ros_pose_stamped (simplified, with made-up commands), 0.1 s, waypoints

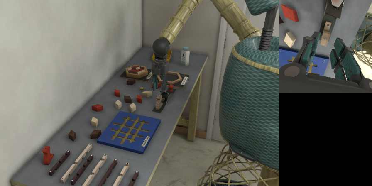R 526 65 141, 1 0 -100, -98 -19 -1, 36. Base. Camera -208 1326 957, 49 -71 -51, -83 -56 -1
pose: {position: {x: 0.5259, y: 0.0648, z: 0.1408}, orientation: {x: -0.771, y: 0.636, z: -0.001, w: 0.004}}
gripper: {position: 0.0358}
base: {forward: 0.0000, left: 0.0000, turn_left: 0.000}

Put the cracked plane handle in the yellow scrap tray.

pose: {position: {x: 0.5268, y: 0.0645, z: 0.0874}, orientation: {x: -0.771, y: 0.637, z: 0.000, w: 0.003}}
base: {forward: 0.0001, left: 0.0000, turn_left: 0.000}
